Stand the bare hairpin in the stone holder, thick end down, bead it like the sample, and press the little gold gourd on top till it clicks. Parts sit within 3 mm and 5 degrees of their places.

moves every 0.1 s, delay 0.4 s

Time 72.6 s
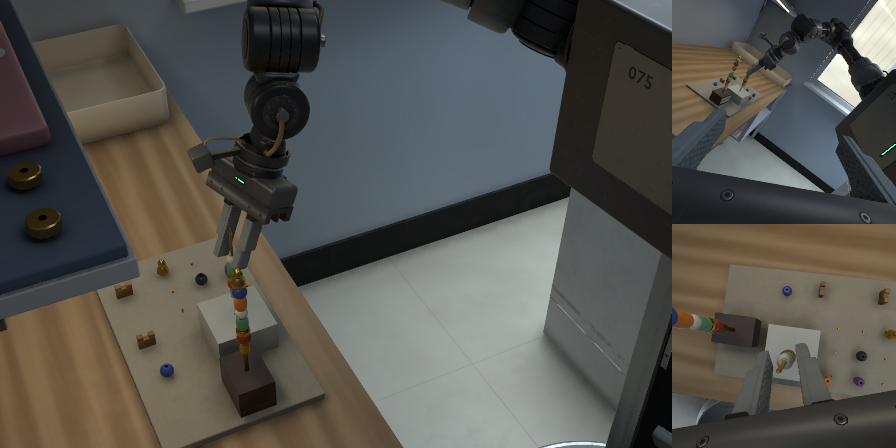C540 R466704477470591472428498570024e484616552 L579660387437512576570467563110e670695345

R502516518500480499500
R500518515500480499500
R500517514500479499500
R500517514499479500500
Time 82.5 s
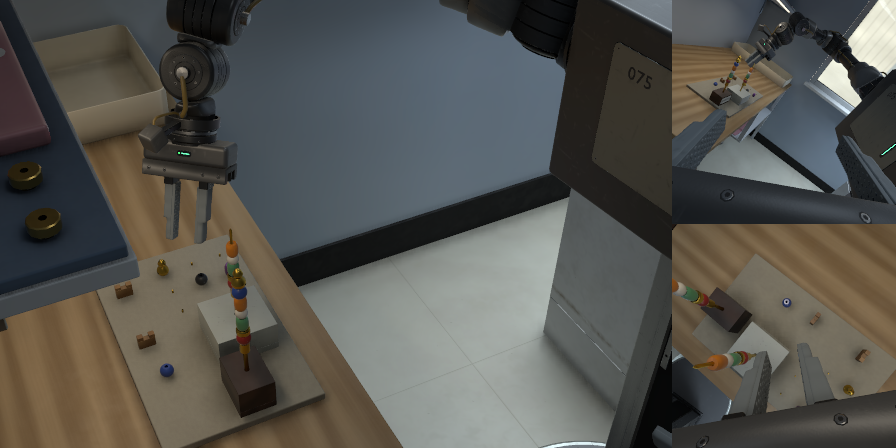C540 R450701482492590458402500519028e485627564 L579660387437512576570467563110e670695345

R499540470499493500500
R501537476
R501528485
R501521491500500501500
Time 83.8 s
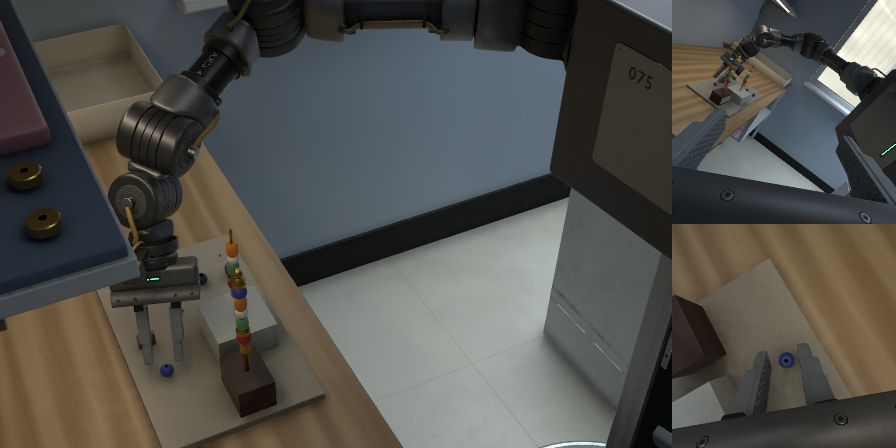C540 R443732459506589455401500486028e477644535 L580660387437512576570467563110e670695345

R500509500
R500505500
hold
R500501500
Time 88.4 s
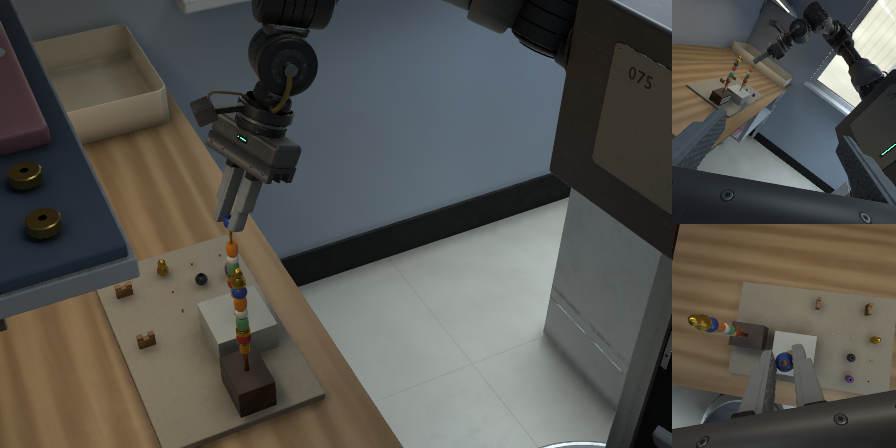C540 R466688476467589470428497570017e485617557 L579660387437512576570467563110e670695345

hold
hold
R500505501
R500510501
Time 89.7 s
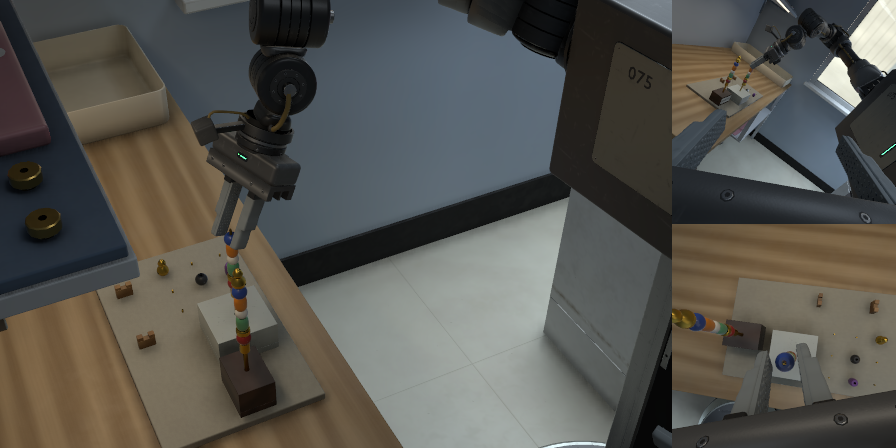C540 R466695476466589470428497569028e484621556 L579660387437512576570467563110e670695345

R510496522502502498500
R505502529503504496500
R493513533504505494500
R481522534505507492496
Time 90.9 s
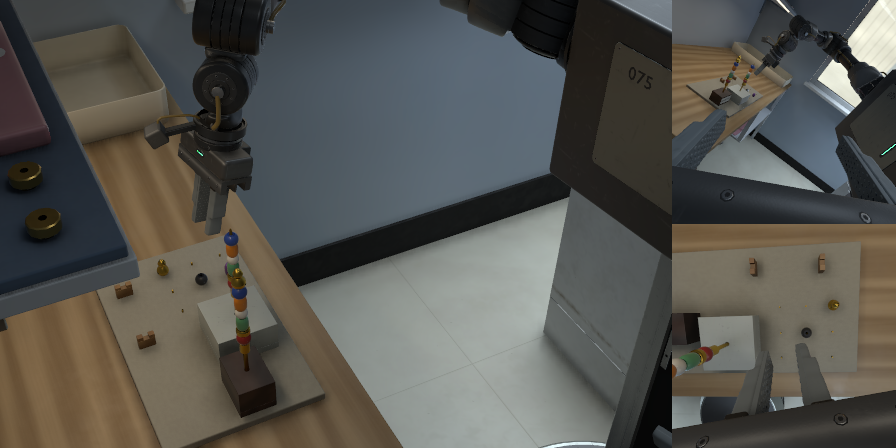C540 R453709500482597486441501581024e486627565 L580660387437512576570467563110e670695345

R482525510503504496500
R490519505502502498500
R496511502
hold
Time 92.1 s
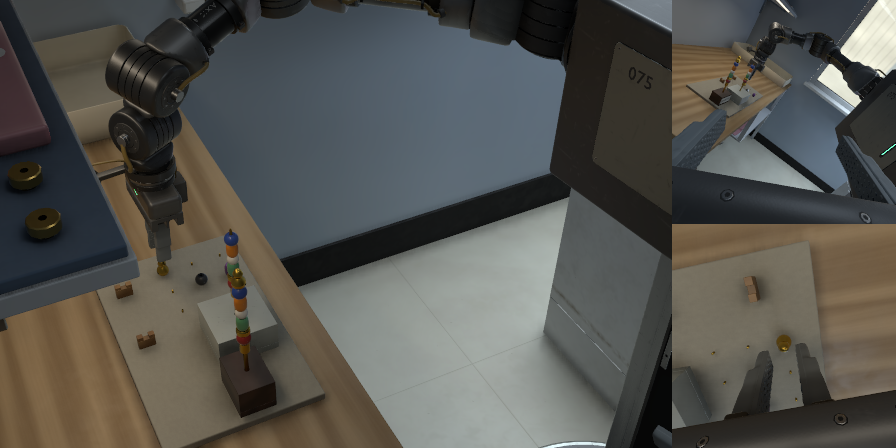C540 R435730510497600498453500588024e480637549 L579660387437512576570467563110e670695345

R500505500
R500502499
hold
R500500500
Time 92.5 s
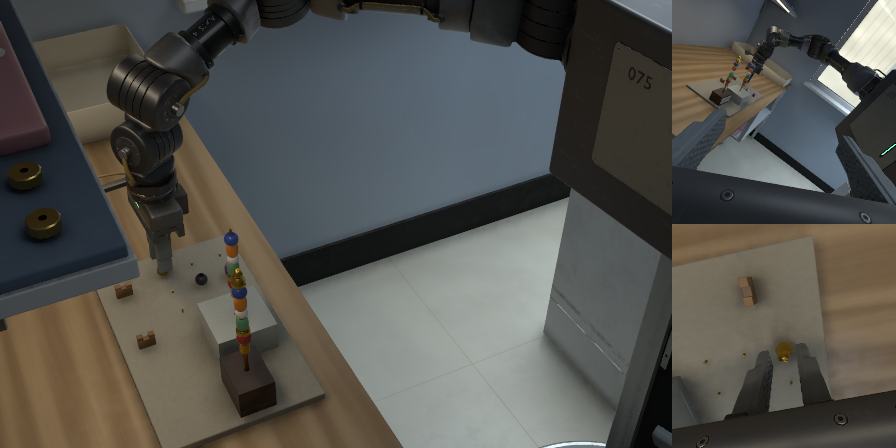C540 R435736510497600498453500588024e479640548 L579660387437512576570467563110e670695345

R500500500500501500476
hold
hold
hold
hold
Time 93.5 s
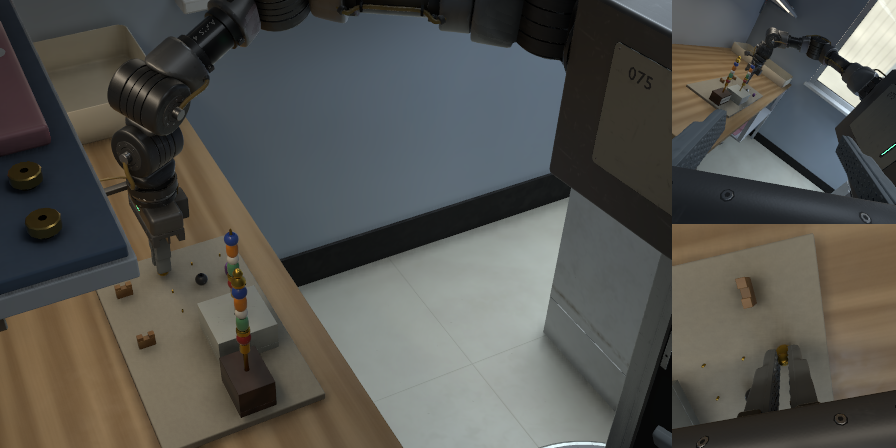C540 R435736510497600498454500589010e479641548 L579660387437512576570467563110e670695345

R521458486500497500500e504473507
R528456481500496499500e504473504
R532456478500496499500e505469501
R533456476500495499500e506465498
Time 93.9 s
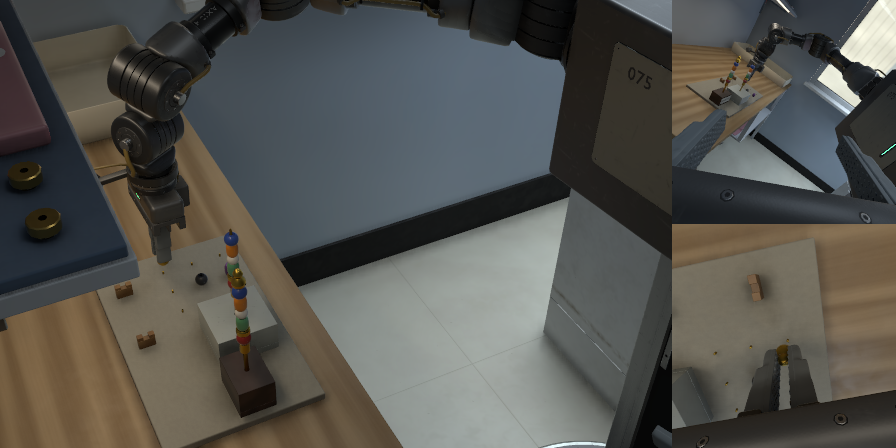C540 R436729509497600498453500588010e479638549 L579660387437512577570467563110e670695345

R534457475500495500500e507463494
R534458473500495499500e507465490
R535460471500496499500e508463485
R535463471500496499500e508467483
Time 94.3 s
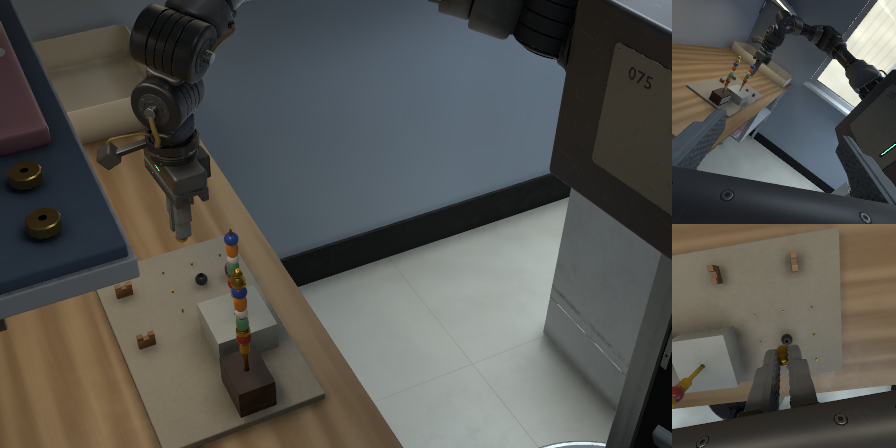C540 R447711502497600497448500586010e481627552 L579660387437512577570467563110e670695345

R532468471e507472482
R526474472e506476480
R515484476e505480479
R506491481e504486481
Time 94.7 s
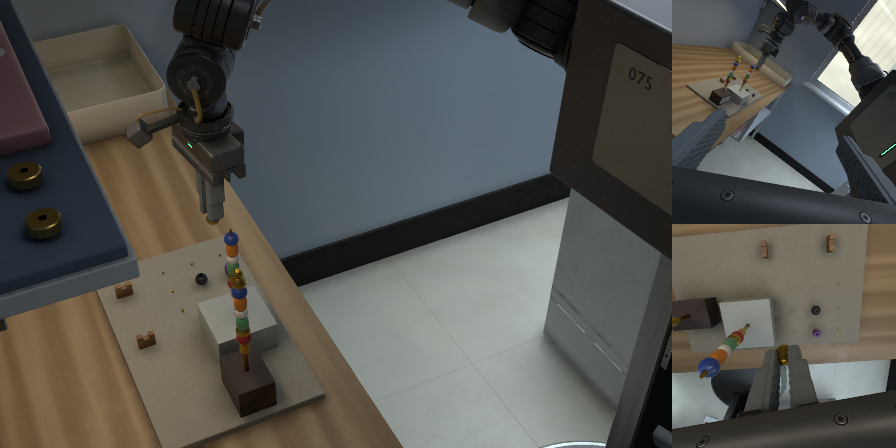C540 R461695491497600497443500582010e484613549 L579660387437512577570467563110e670695345

R500498489
hold
hold
hold
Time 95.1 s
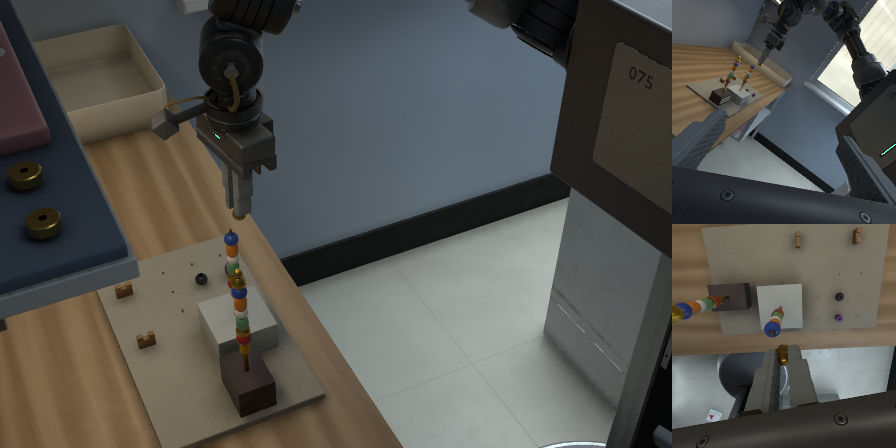C540 R469686481497600497442501581010e487602541 L580660387437512577570467563110e670695345

hold
R498500498501500501500
R496500497
R495500496502500501500
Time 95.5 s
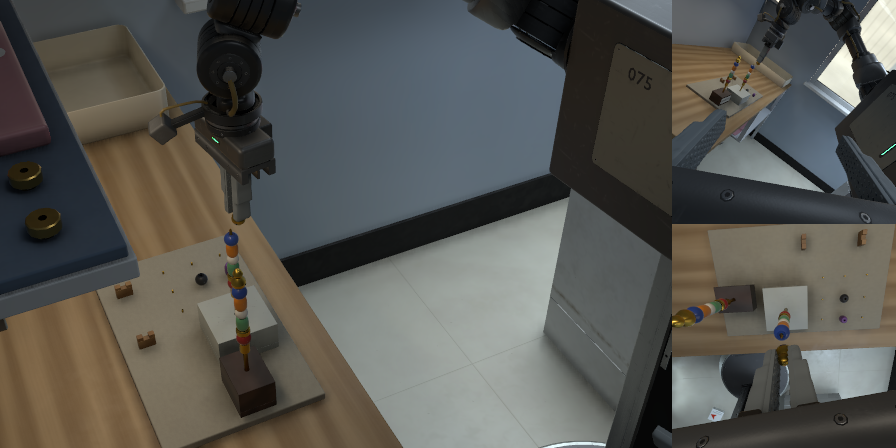C540 R469686479498600497442501581010e487601538 L579660387437512577570467563110e670695345

R495500497
R496501497501500501500
R497501498
R499502499
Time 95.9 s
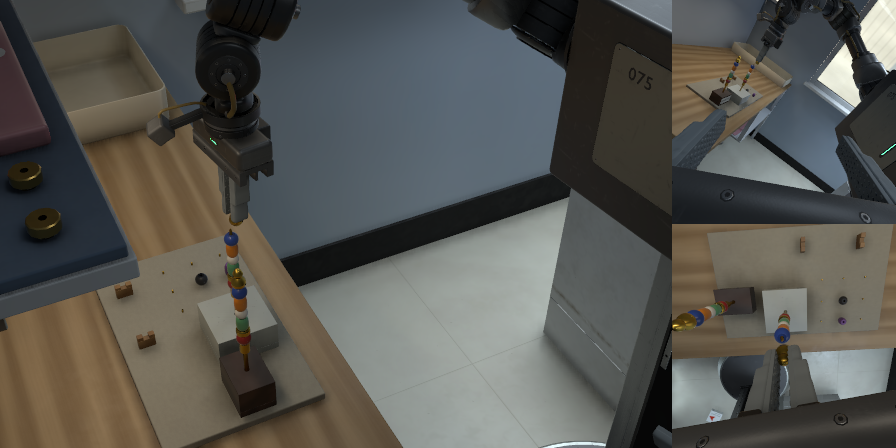C540 R468686478497600498442500581010e487601537 L580660387437512576570467563110e670695345

R500503500
R500505501
R500506501
R500507500
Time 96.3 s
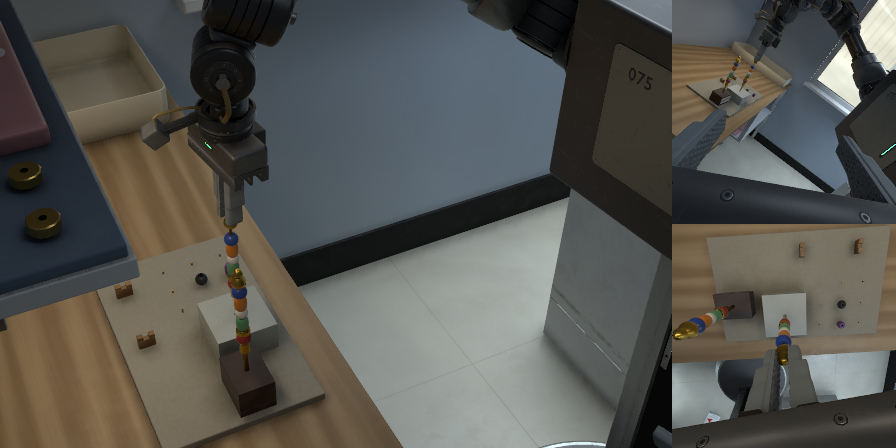C540 R467686477496600499442498581010e487601534 L580660387437512576570467563110e670695345

R500509500
R499511501
R499512502
R499513502
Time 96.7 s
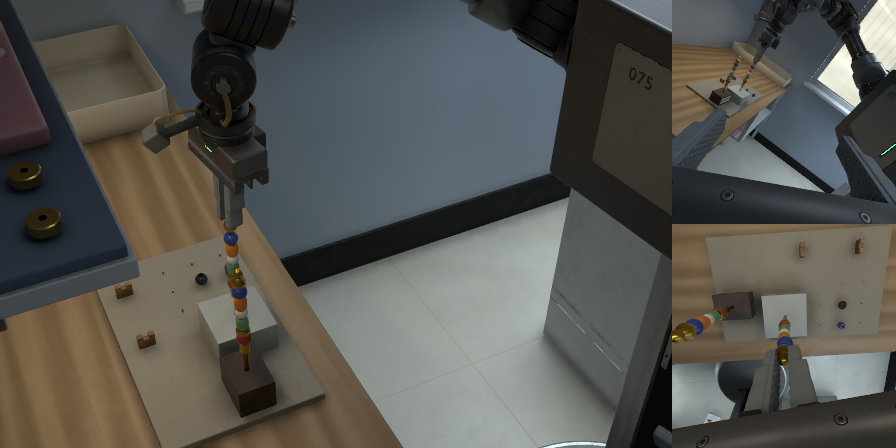C540 R467687477495600499442498581010e487601534 L580659387437512576570467563110e670695345

R499511502
hold
hold
hold
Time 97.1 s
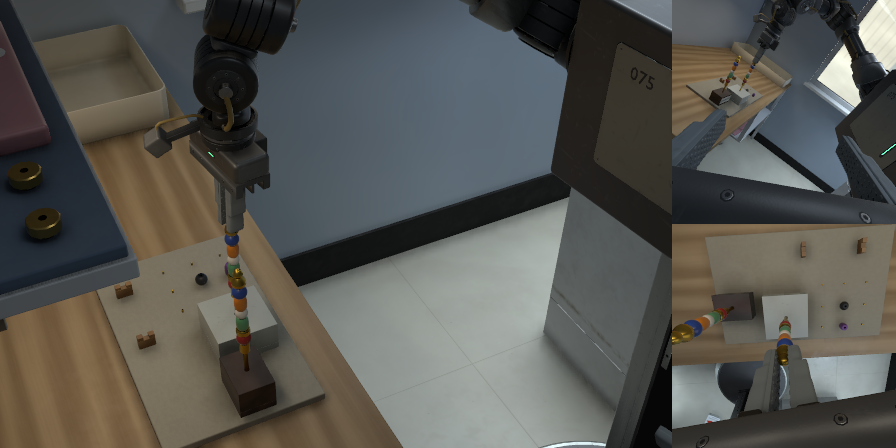C540 R467689477495600499442498581010e486602534 L580660387437512576570467563110e670695345

R498508502
R498504502
R499500502
R499497501
hold
R500497500
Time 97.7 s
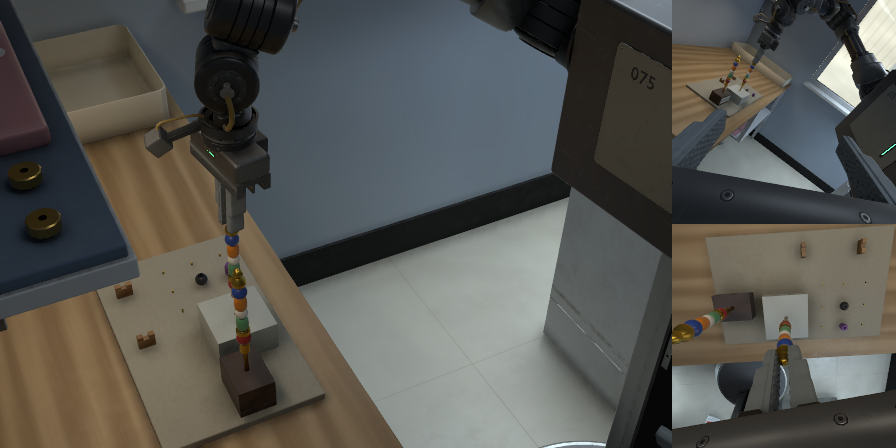C540 R467689477495600499442498581010e486603534 L580660387437511576570467563110e670695345

hold
hold
hold
R500502500501500500509
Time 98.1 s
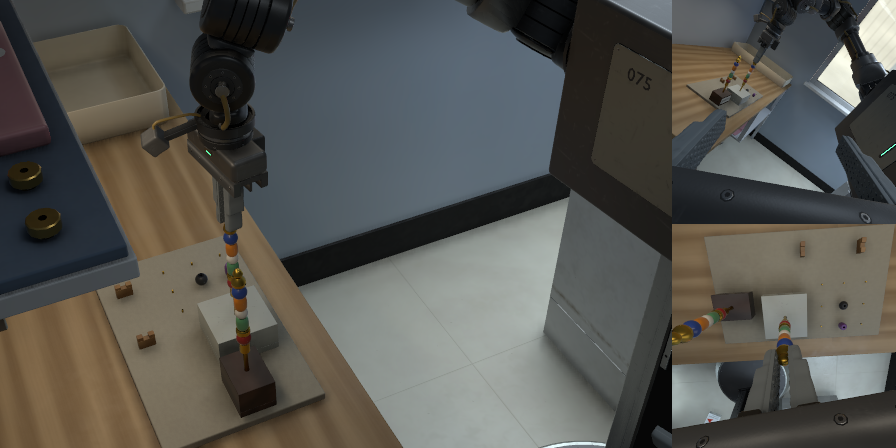C540 R467688477496600499442498581010e486602535 L579660387437512577570467563110e670695345

R500503500500500500519
hold
hold
hold
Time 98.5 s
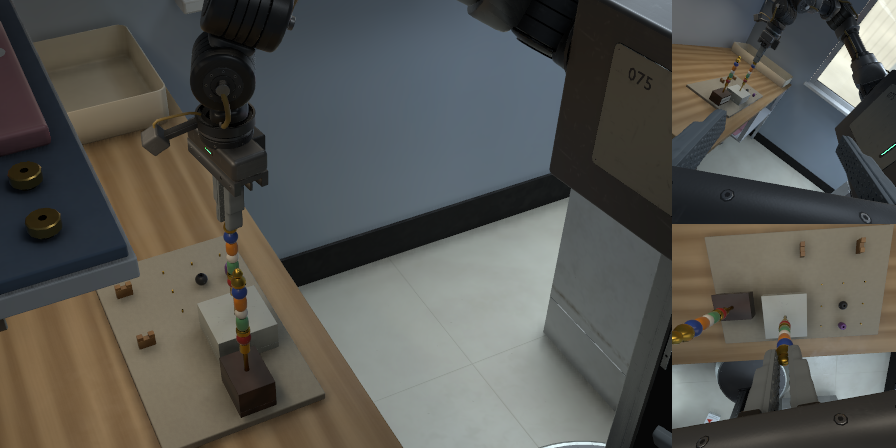C540 R467688477496600499442498581010e486602534 L579660387437512576570467563110e670695345

R500501501
R500505500501500498500
R500509500501499496497
R499508500500500496500
hold
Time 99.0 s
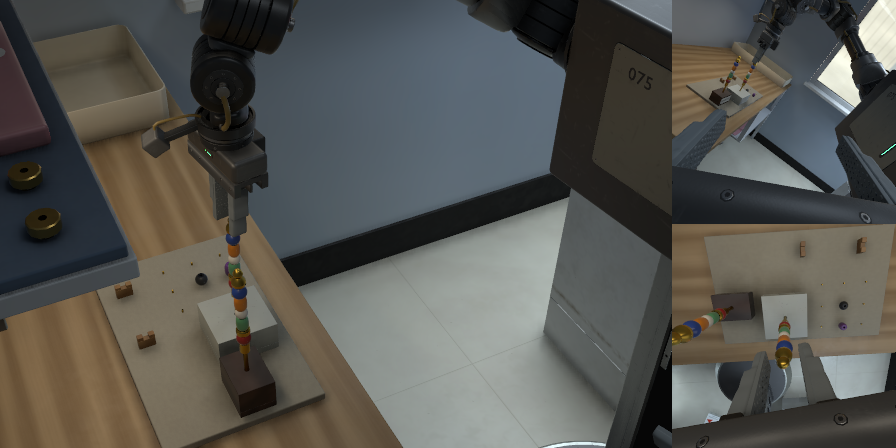C540 R467689477496600499442498581029e486602534 L580660387437512576570467563110e670695345

R500500500500500500497
hold
R501499500500500500497
R500500500
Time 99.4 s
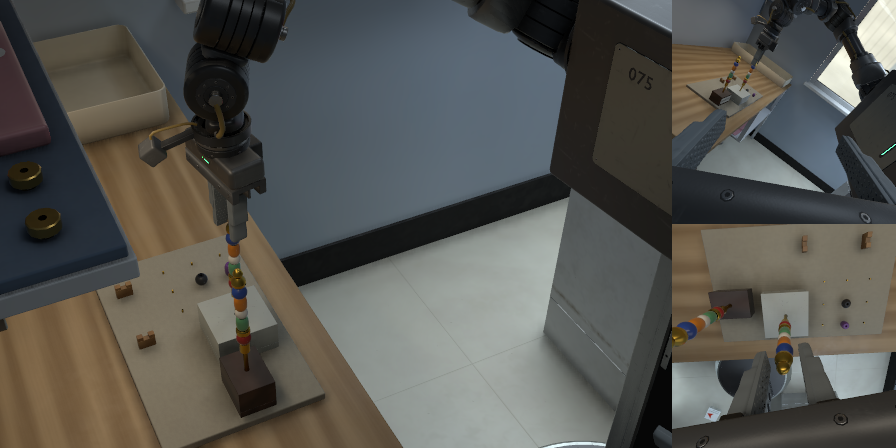C540 R467691477500600500441500581026e485604533 L580660387437512576570467563110e670695345

R499500500500500500497
hold
hold
hold
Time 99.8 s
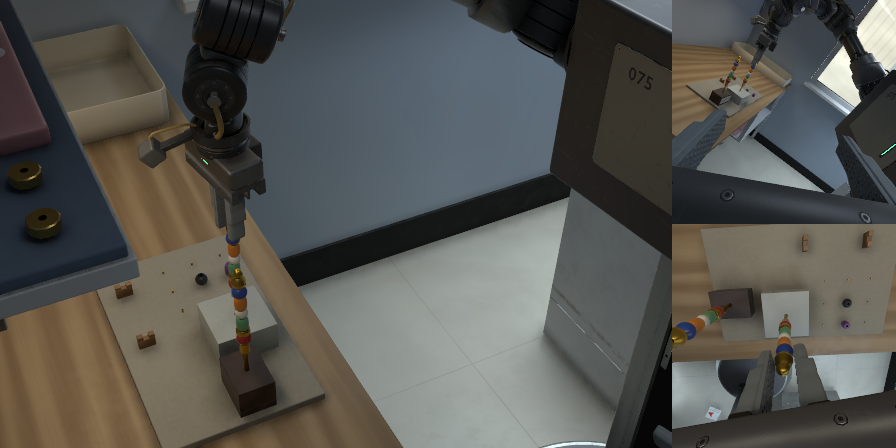C540 R467691477500600500441500581020e485604533 L580660387437512577570467563110e670695345

hold
R502500500
R503500499
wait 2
R498500501
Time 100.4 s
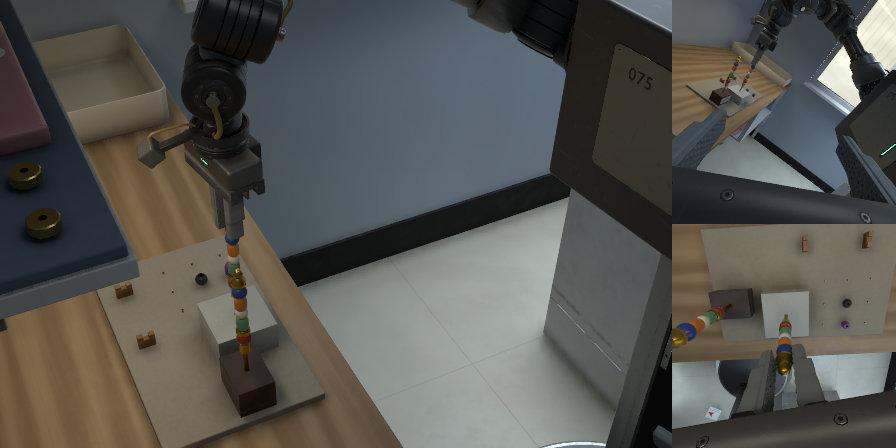C540 R466691477500600500441500581018e485604533 L580660387437512576570467563110e670695345

R496500502
R494500503
R494500502
hold
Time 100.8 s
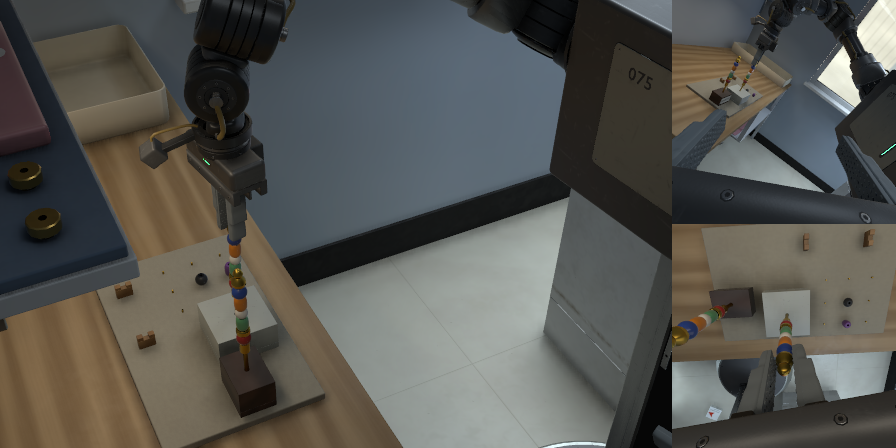C540 R467691477500600500442500581018e485604533 L580660387437512576570467563110e670695345

hold
hold
R500500501500500500512
hold
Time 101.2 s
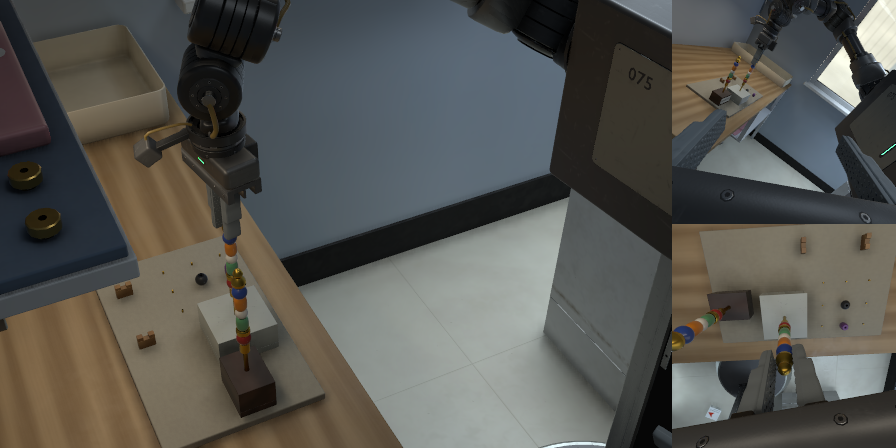C540 R465691478500600500442500581018e485604533 L580660387437512576570467563110e670695345

hold
R500500500
hold
hold
hold
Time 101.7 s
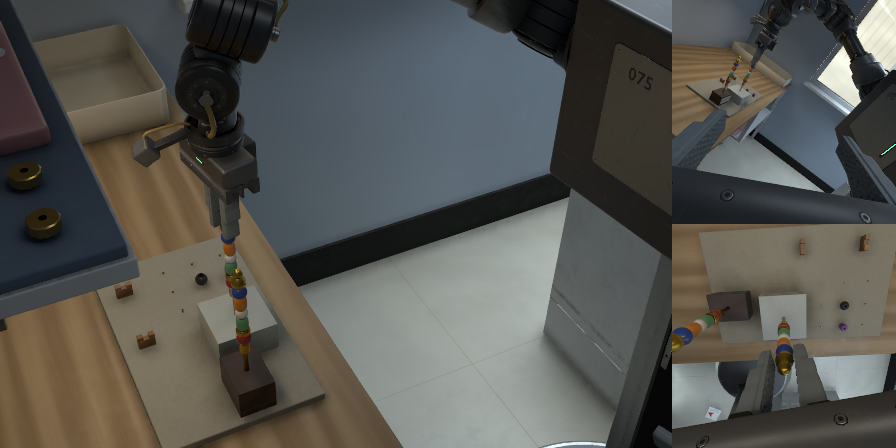C540 R465691478500600500441500581028e485605533 L580660387437512576570467563110e670695345

hold
R502500499
R504500497500500500497
hold
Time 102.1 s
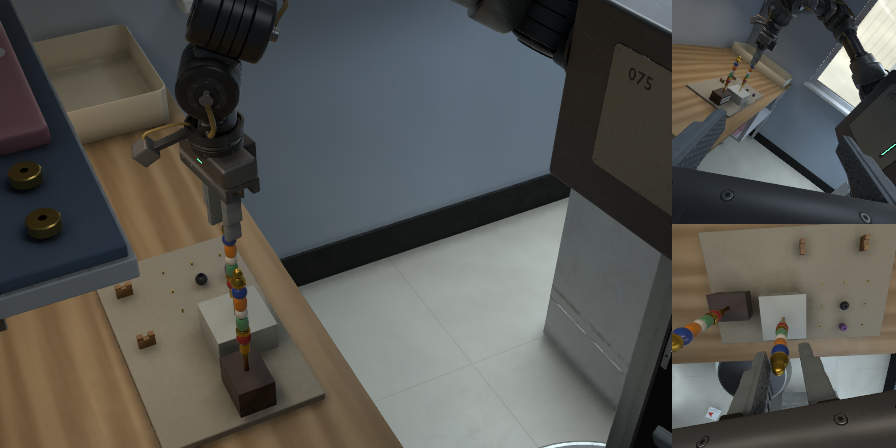C540 R465691478500600500441500581030e485605533 L580660387437512576570467563110e670695345

hold
R500500500500500500497
hold
R500500500500500500497
hold
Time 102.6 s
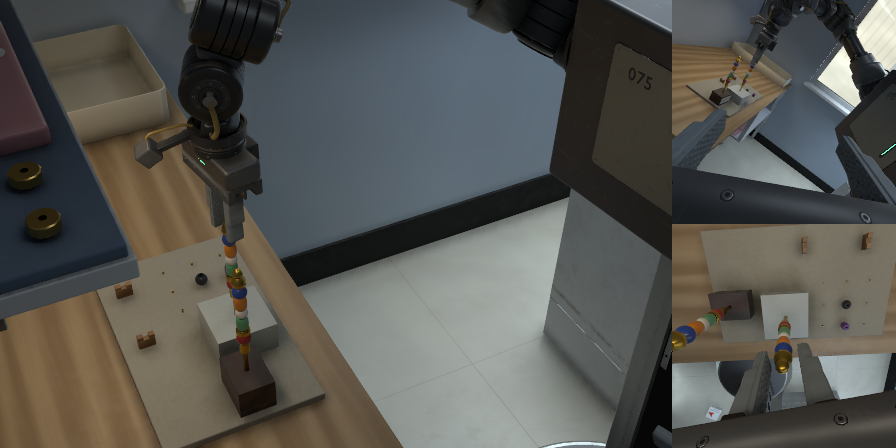C540 R466691477500600500442500581027e485604533 L580660387437512576570467563110e670695345

R501500500500500500497
hold
R500500501500500500497
hold
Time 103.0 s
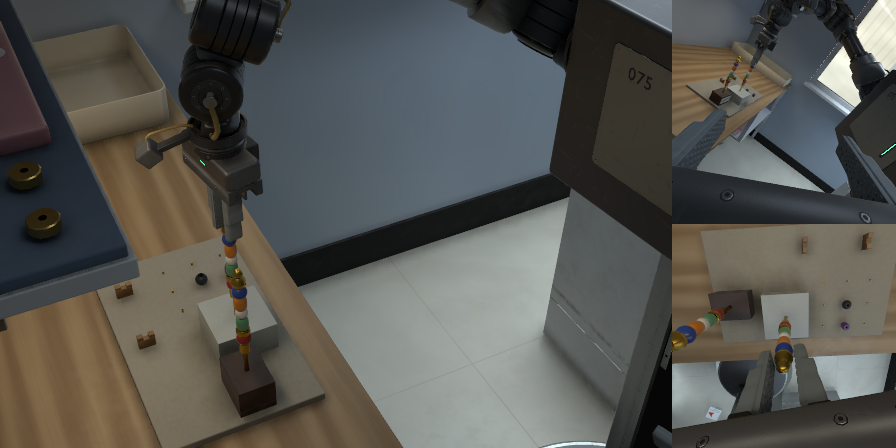C540 R466691477500600500442500581021e485604533 L579660387437512576570467563110e670695345

hold
R500500500500500500496
R500500500500500500509
hold
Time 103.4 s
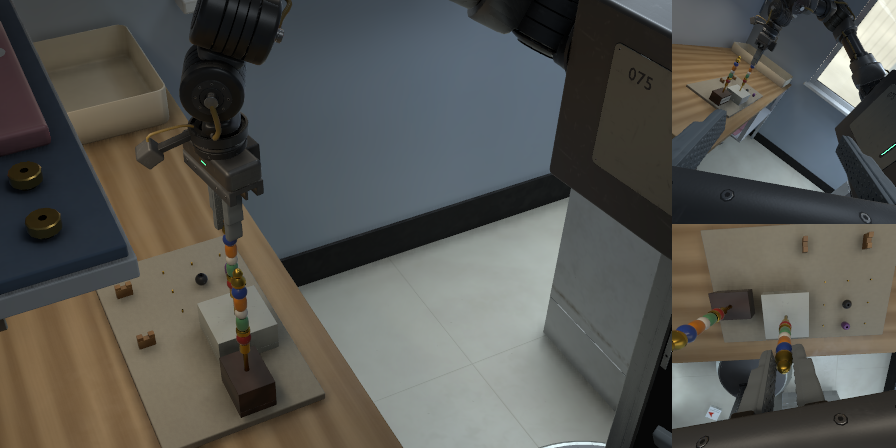C540 R466692477500600500441500581018e485605533 L580660387437512576570467563110e670695345

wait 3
R499500498
R497500496
hold
hold
R501500502
R502500505
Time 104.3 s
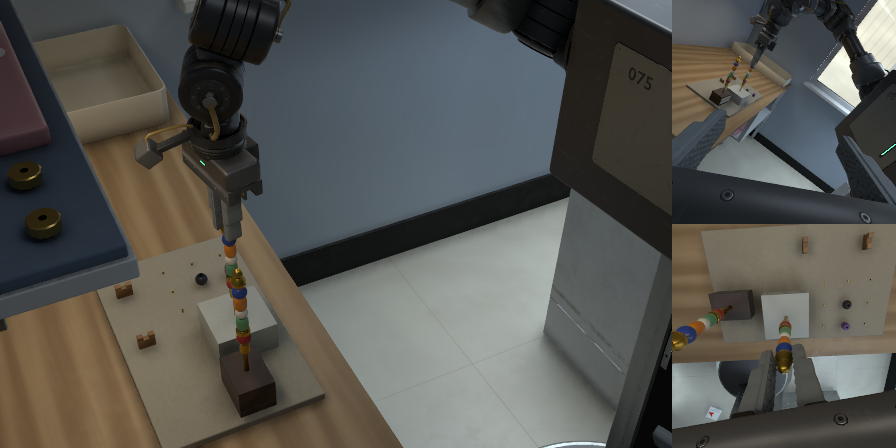C540 R466692477500600500442500581018e485605533 L580660387437512576570467563110e670695345

R502500507
R502500506
R501500504500500500509
hold
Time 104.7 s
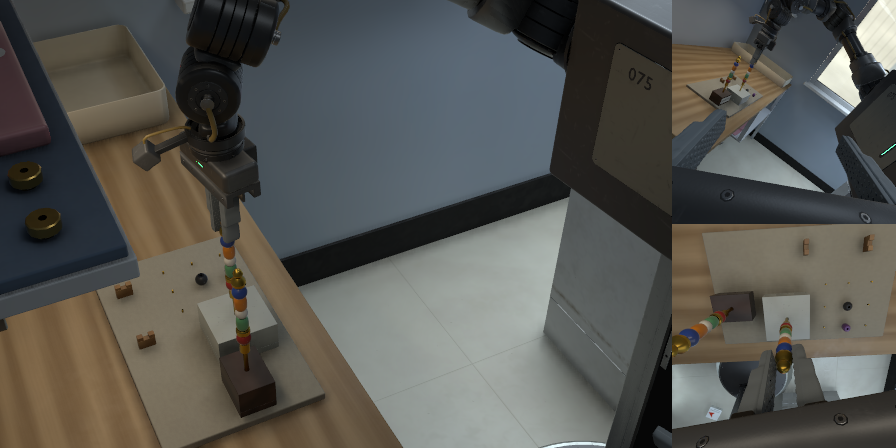C540 R465692476500600500441500581018e485605532 L580660387437512577570467563110e670695345

R500500500
hold
hold
hold
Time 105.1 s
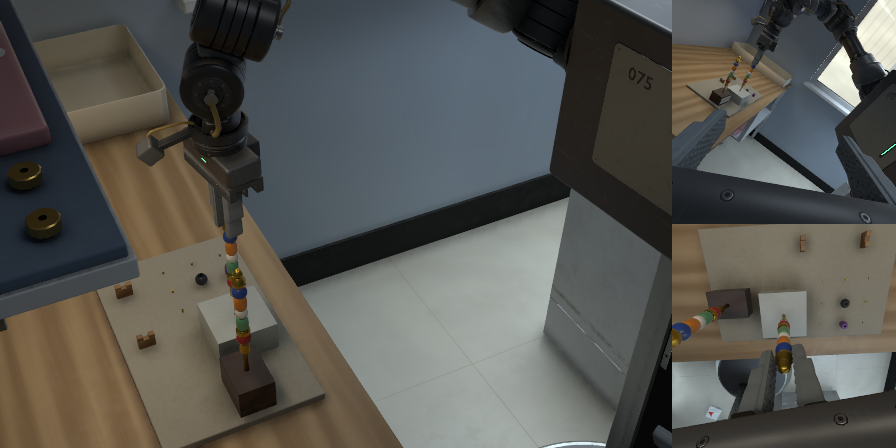C540 R466692478500600500442500581018e485605534 L580660387437512576570467563110e670695345

hold
R500500500500500500512
hold
hold
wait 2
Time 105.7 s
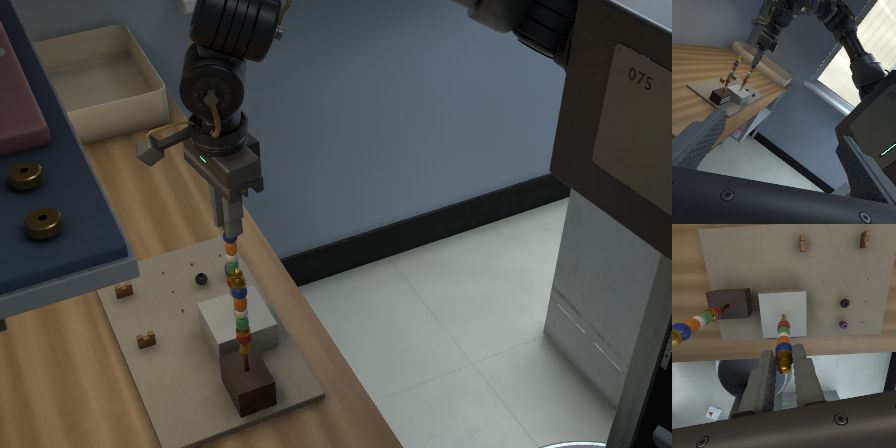C540 R466692478500600500442500581018e485605534 L580660387437512576570467563110e670695345

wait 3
R500495500
R501489501500500500510e504490500
R502479502
R505472503500500500530
R508466505
R511465508500500500516e514477510
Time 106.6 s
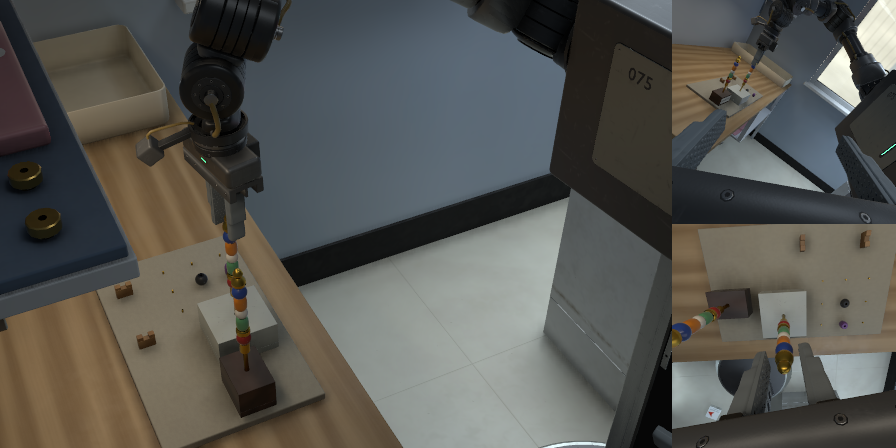C540 R466691478500600500442500581030e485605534 L579660387437512576570467563110e670695345

R512468509e515477511
R513473510e515478509
R509484506e510486506
hold
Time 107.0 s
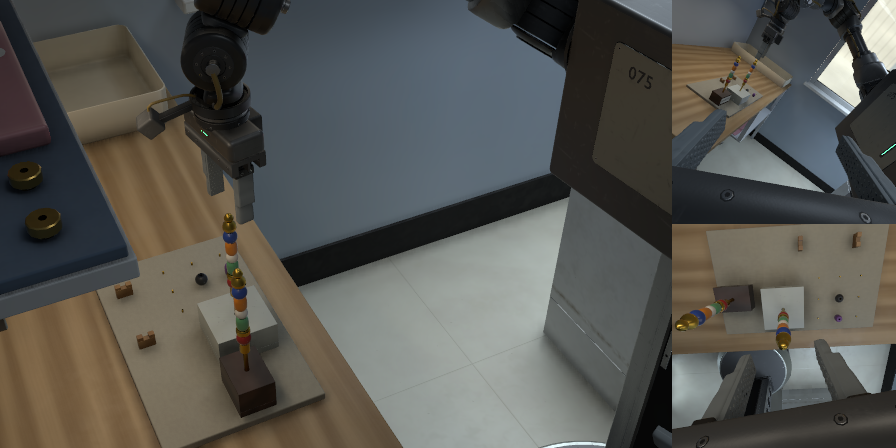C540 R468681479500600500442500581060e488598536 L580660387437512577570467563110e670695345

R500499500
R499500500
hold
hold
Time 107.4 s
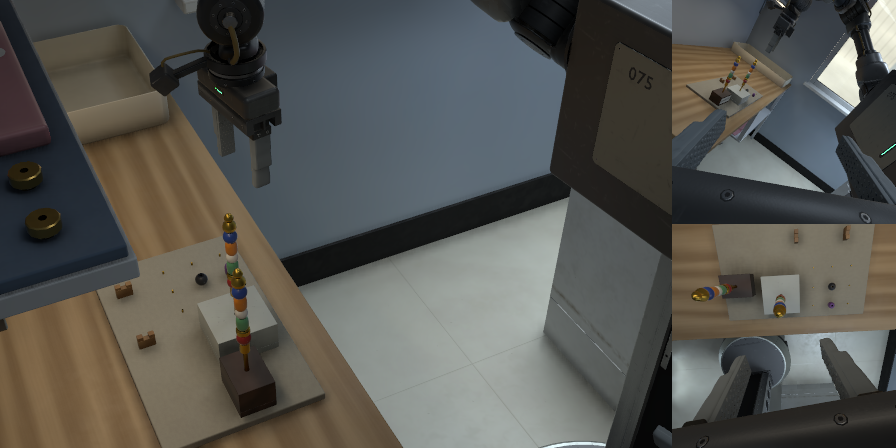C540 R472670483500600499442500581070e494590540 L580659387437512577570467563110e670695345

hold
hold
hold
hold
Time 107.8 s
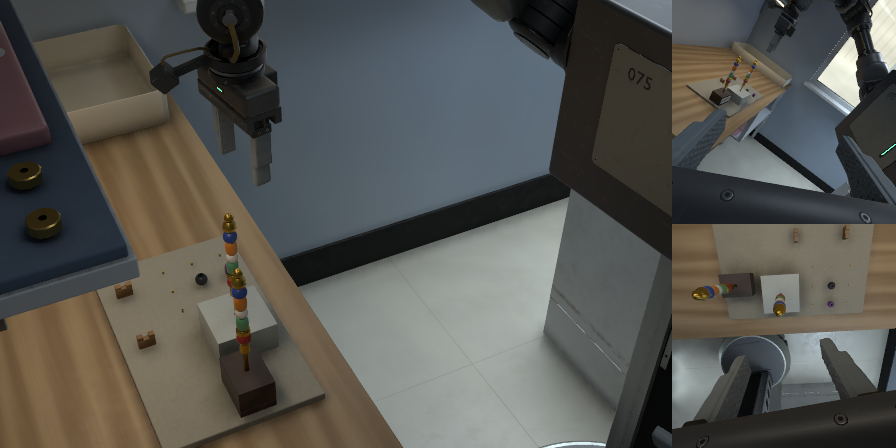C540 R472670483500600500442500581070e494590540 L579660387437512577570467563110e670695345

hold
hold
hold
hold
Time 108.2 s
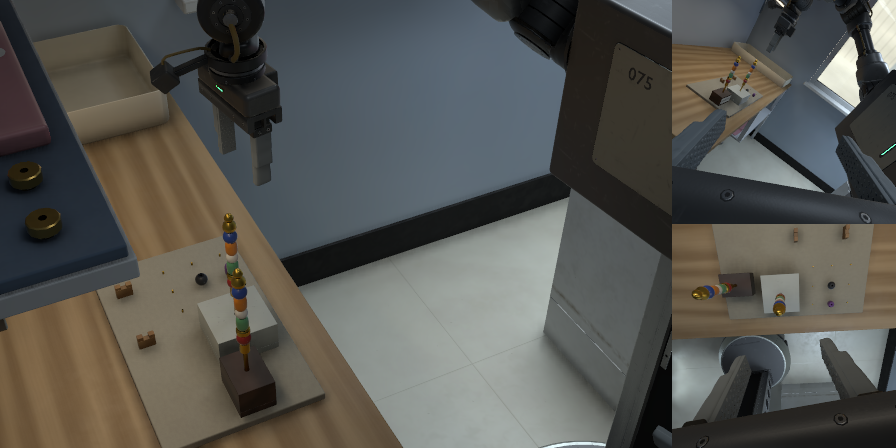C540 R472670483500600500442500581070e494590540 L579660387437512576570467563110e670695345

hold
hold
hold
hold
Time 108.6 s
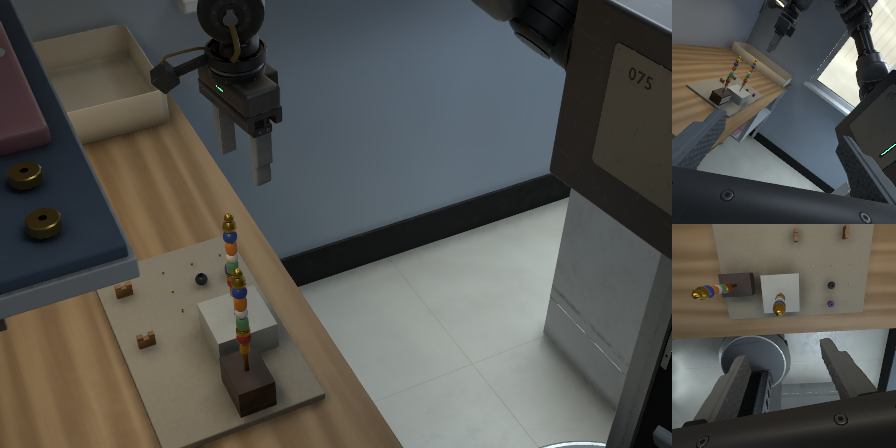C540 R472670483500600500442500581070e494590540 L580660387437512576570467563110e670695345

hold
hold
hold
hold
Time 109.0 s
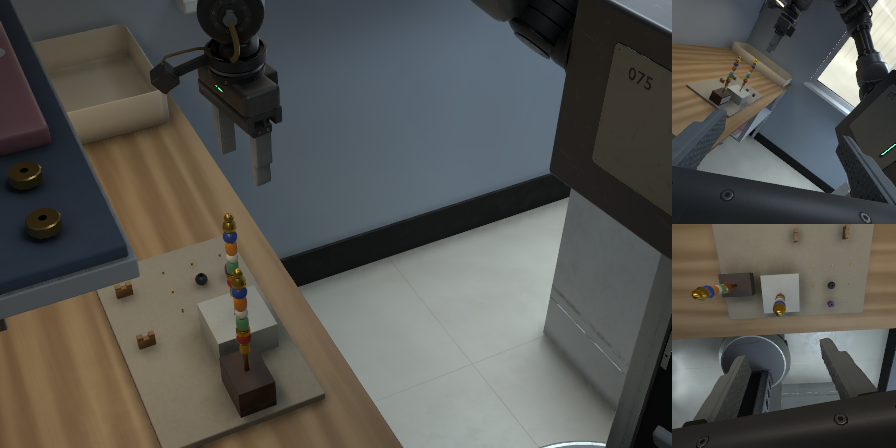C540 R472670483500600500442500581070e494590540 L579660387437512576570467563110e670695345

done
